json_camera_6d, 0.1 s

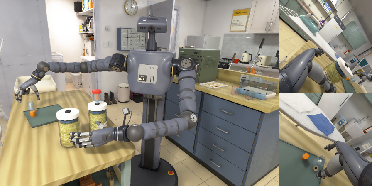R -700 40 1095, -3 95 31, -83 15 -54, 87, tips 15 -3 125, 23 97 127, 7 100 126, -10 40 66, -21 39 60. L -238 154 749, -82 -14 55, 57 -25 78, 96, tips 15 20 118, 21 -114 120, 3 -114 121, -13 -115 117, -29 -112 97. Base. Camera 502, 4 -95 -31
{"right": {"position": [-0.700, 0.040, 1.095], "rotation": [0.557, 0.274, -0.784, -0.830, 0.147, -0.538], "gripper": 0.087, "thumb": [0.015, -0.003, 0.125], "index": [0.023, 0.097, 0.127], "middle": [0.007, 0.100, 0.126], "ring": [-0.010, 0.040, 0.066], "little": [-0.021, 0.039, 0.060]}, "left": {"position": [-0.238, 0.154, 0.749], "rotation": [-0.031, -0.957, -0.289, 0.569, -0.255, 0.782], "gripper": 0.096, "thumb": [0.015, 0.020, 0.118], "index": [0.021, -0.114, 0.120], "middle": [0.003, -0.114, 0.121], "ring": [-0.013, -0.115, 0.117], "little": [-0.029, -0.112, 0.097]}, "base": [0.000, 0.000, 0.000]}

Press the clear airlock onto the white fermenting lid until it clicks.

{"right": {"position": [-0.700, 0.055, 1.100], "rotation": [0.555, 0.275, -0.785, -0.831, 0.145, -0.537], "gripper": 0.070, "thumb": [0.015, 0.008, 0.125], "index": [0.024, 0.092, 0.126], "middle": [0.007, 0.089, 0.126], "ring": [-0.010, 0.040, 0.066], "little": [-0.021, 0.039, 0.059]}, "left": {"position": [-0.238, 0.154, 0.749], "rotation": [-0.031, -0.957, -0.289, 0.569, -0.255, 0.782], "gripper": 0.096, "thumb": [0.015, 0.021, 0.118], "index": [0.021, -0.114, 0.119], "middle": [0.003, -0.114, 0.122], "ring": [-0.013, -0.114, 0.117], "little": [-0.029, -0.113, 0.096]}, "base": [0.000, 0.000, 0.000]}
